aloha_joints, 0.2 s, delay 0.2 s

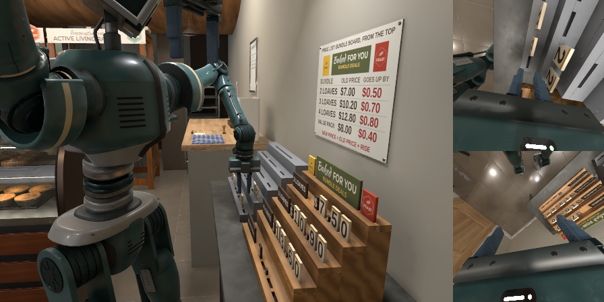R joints 144 29 -97 104 -39 98 -104, 301 -81 1343, 0 0 -100, 0 100 0, 110. L joints 22 108 -71 133 67 -44 -22, 198 416 914, 0 -1 -100, 87 50 0, 22. Torso joints 492. Base. Camera 571 -542 1288, -41 89 -22, 91 42 0
[0.382, 1.887, -1.238, 2.321, 1.168, -0.764, -0.379, 0.20, 2.516, 0.513, -1.690, 1.818, -0.687, 1.712, -1.820, 1.00, 0.492, 0.000, 0.000, 0.000]

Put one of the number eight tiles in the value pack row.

[0.336, 1.949, -1.321, 2.234, 1.221, -0.605, -0.520, 0.20, 2.517, 0.513, -1.690, 1.819, -0.687, 1.712, -1.820, 1.00, 0.492, 0.000, 0.000, 0.000]
